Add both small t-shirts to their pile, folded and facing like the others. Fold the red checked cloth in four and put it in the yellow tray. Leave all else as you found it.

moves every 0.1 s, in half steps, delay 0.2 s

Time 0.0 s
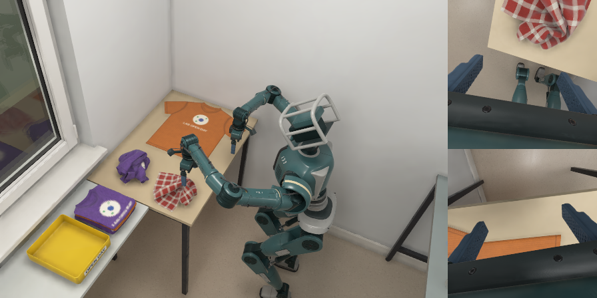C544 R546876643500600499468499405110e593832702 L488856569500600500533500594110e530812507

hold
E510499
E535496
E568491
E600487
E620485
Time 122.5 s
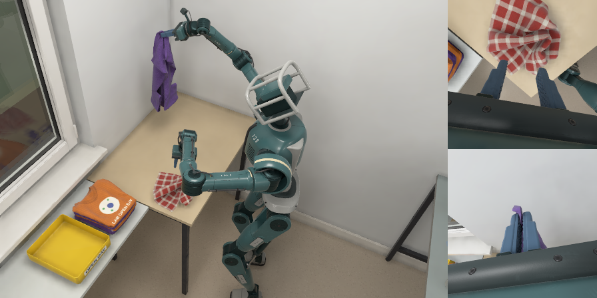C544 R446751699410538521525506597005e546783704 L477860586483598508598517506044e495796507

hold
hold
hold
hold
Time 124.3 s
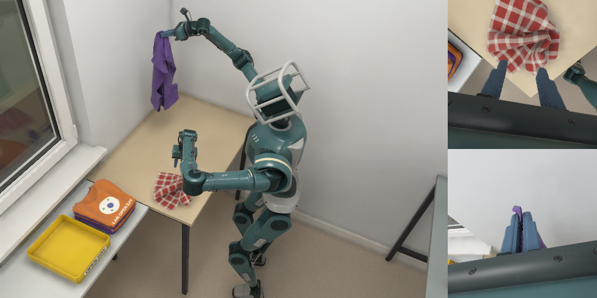C544 R446751699410538521525505597005e546783704 L477860586483598508598517506044e495796507

hold
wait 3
R501498497 L503500501500512509500
R504496494 L503500503497524517503
R505494491 L504500505496528521500
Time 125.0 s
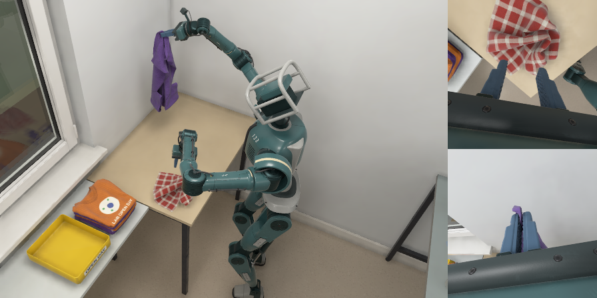C544 R446751699410538521525505597005e546783704 L477860586483598508598517506044e495796507

R506494493 L507500506496528521500
R506494493 L507500506496528521500
R505494491 L505498506496528521504
R505494491 L507498506496528521500
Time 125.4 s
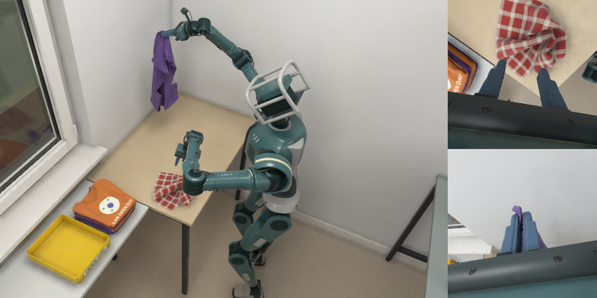C544 R446750697410538521525505597005e546782704 L478860587472596510595529490047e495794507

R507494490 L507500506496528521500
R507494490 L506500508496528519500
R507494490 L506498508496528519503
R507494490 L509498509496528521500e501490502
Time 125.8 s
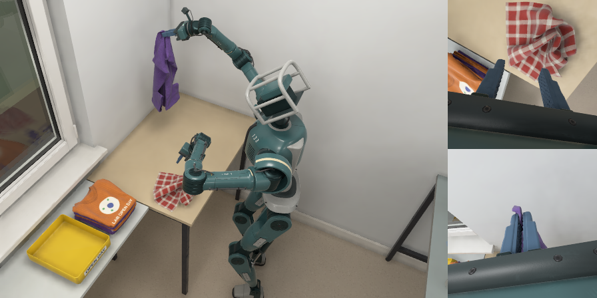C544 R448748695410538521525505597005e546781704 L479859589458590515583544467051e495793507

R507494490 L509498509496528521500e501490502
R507494490 L507498510496528521500e501494502
R509494490 L507500510496528521503
R508494488 L508500512497528519500
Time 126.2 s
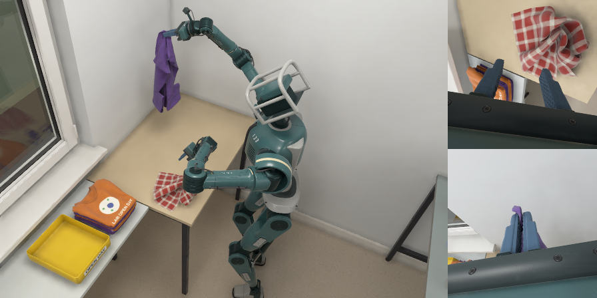C544 R449747694410538521525505597005e547781704 L481859590450584521569554451054e495792507

R508492488 L508498512497528519500
R508492488 L508498512496528521500
R509494490 L508498512496528521503
R509494490 L508498512496528521500
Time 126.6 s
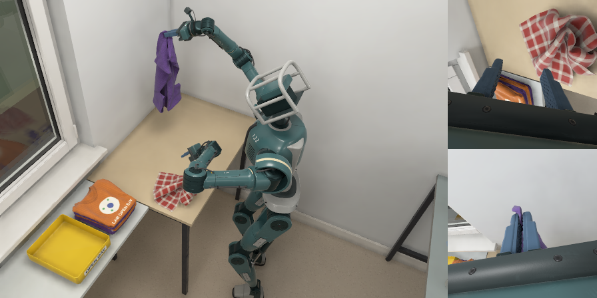C544 R451746691410538521525505597005e546780703 L483859593442575532545562436057e496792507

R510494487 L508498512496528521500
R509492485 L508500512496528519500
R510492487 L508498514496528519503
R510492487 L508498514496528521500
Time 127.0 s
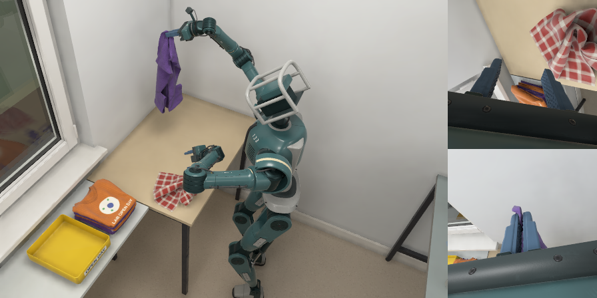C544 R453745688410538521525505597005e547779703 L484858596439566543520565427060e496792507

R510492487 L507498515498528521500
R510492487 L507498515498528521500e501498493
R510494487 L507498515496528521503e500494496
R510494487 L507496515496528521500e502494499
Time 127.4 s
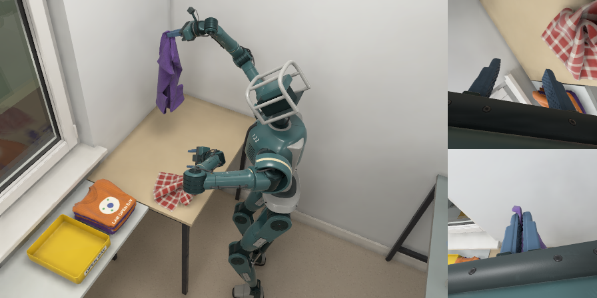C544 R455743686410538521525505597005e546778702 L486858599439558554494564424063e496793506

R510492487 L507498515496526521500e500502496
R511492486 L507498515499518527500e495518504
R511492486 L507498516501510532503
R511492486 L508498518504506533500
